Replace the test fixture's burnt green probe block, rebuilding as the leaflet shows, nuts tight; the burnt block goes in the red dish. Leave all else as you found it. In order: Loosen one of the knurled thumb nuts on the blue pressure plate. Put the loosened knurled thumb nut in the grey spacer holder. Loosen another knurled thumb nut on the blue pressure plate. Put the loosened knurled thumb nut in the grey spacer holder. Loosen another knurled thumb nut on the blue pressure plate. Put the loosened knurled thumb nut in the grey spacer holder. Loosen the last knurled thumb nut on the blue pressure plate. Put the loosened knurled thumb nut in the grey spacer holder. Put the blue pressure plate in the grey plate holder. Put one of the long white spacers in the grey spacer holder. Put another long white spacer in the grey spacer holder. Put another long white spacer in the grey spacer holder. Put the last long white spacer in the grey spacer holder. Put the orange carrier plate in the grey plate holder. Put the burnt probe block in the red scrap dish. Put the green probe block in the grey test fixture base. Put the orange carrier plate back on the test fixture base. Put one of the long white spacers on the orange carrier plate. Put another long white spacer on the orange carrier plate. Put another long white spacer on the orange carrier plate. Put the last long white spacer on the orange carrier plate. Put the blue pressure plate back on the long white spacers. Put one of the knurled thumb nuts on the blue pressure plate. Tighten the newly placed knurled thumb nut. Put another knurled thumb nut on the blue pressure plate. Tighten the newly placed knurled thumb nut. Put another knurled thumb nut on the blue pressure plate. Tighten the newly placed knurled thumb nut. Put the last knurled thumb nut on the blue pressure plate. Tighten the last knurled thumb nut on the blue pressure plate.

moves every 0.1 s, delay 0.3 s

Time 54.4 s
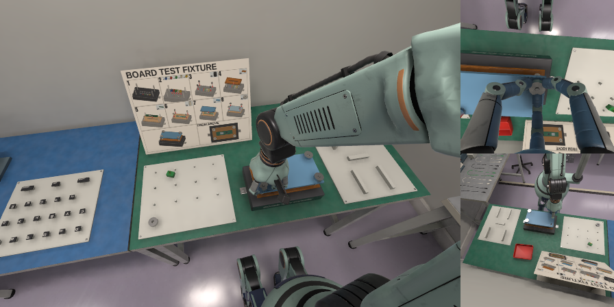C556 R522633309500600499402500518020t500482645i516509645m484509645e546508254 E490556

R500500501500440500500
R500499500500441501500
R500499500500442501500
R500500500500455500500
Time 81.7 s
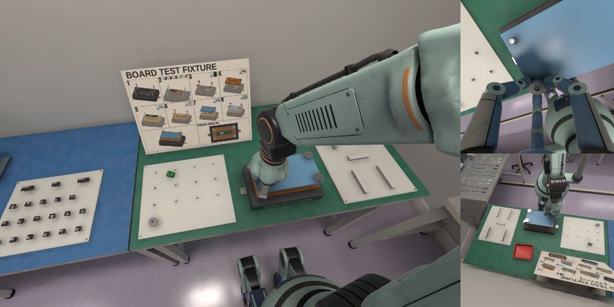C556 R522632309500600500572500431024t500480647i518510647m482511647e546508253 E490556

R500499500500453500500
R500499500500443500500t500514493i484489490m519489489
R500499500500440501500t500516491i481488488m521488487
R500499500500441501500t500518490i479486486m523487485
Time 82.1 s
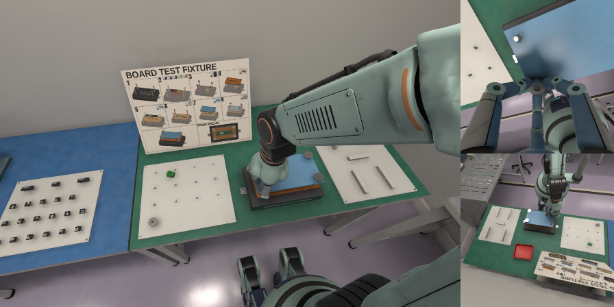C556 R522633309500600500587500451021t500481646i515510645m484509646e546508253 E490556

R500499500500440500500t500519490i478485485m524486484
R500499500500440500500
R500499500499440500500
R500499500499440501500
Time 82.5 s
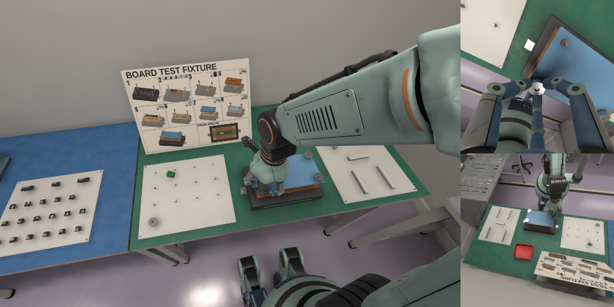C556 R522633309500600500593500537020t500482645i515509645m484509646e546508253 E490556

R500499500500441501500
R500499500500440500500
R500499500500440500500
R501499500499440500500
